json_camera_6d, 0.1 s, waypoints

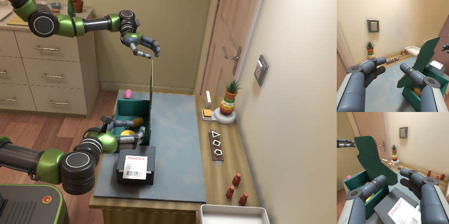R -100 49 799, 68 -23 70, 70 49 -51, 30, tips 0 -24 146, 12 23 147, -12 23 147. L -64 -234 1086, 74 60 -30, -63 45 -63, 30, tips 0 24 145, 12 -23 147, -12 -23 147. Base. Camera 1624, 8 -77 -63
{"right": {"position": [-0.100, 0.049, 0.799], "rotation": [0.229, -0.838, -0.496, 0.701, 0.495, -0.513], "gripper": 0.030, "thumb": [0.000, -0.024, 0.146], "index": [0.012, 0.023, 0.147], "middle": [-0.012, 0.023, 0.147]}, "left": {"position": [-0.064, -0.234, 1.086], "rotation": [0.245, -0.658, -0.711, -0.629, 0.450, -0.634], "gripper": 0.030, "thumb": [0.000, 0.024, 0.145], "index": [0.012, -0.023, 0.147], "middle": [-0.012, -0.023, 0.147]}, "base": [0.000, 0.000, 0.000]}

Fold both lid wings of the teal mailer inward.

{"right": {"position": [-0.078, 0.050, 0.820], "rotation": [0.227, -0.838, -0.496, 0.702, 0.494, -0.514], "gripper": 0.030, "thumb": [0.000, -0.024, 0.146], "index": [0.012, 0.023, 0.147], "middle": [-0.012, 0.023, 0.147]}, "left": {"position": [-0.070, -0.202, 1.089], "rotation": [0.245, -0.659, -0.711, -0.629, 0.450, -0.633], "gripper": 0.030, "thumb": [0.000, 0.024, 0.145], "index": [0.012, -0.023, 0.147], "middle": [-0.012, -0.024, 0.147]}, "base": [0.000, 0.000, 0.000]}
